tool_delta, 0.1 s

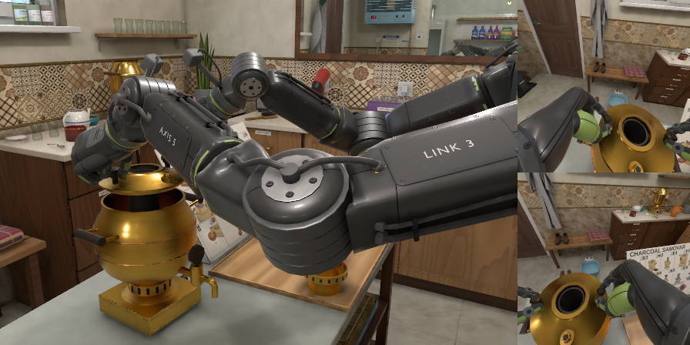R -172 219 851, -48 84 -27, -50 -1 86, 4, tips 15 34 123, 16 61 125, 7 45 63, -10 43 56, -22 42 51. L -245 220 742, 1 76 64, 100 2 -5, 4, tips 15 -34 124, 15 -61 125, 7 -45 63, -10 -43 56, -22 -42 51. Base. Camera 1279, 0 28 96, 100 0 0

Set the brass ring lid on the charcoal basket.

R494500510500500500496t502511497i502488496m500500500r500499500l500500500 L492500510500500500496t502488496i502513496r500501500l500500500 B500500500
